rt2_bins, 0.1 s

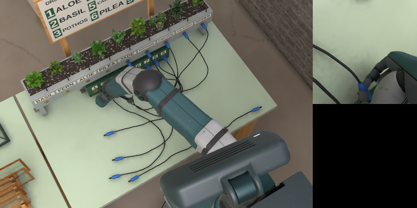R 671 142 30, 51 -48 -71, -1 83 -56, 2, tips 18 34 106, 18 57 109, 7 45 62. Base. Camera -135 363 1684, 36 -20 -91, -50 -87 -1

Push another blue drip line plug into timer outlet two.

0 129 128 128 127 133 126 255 128 128 128 128 128 128 128 128 129 128 128 128
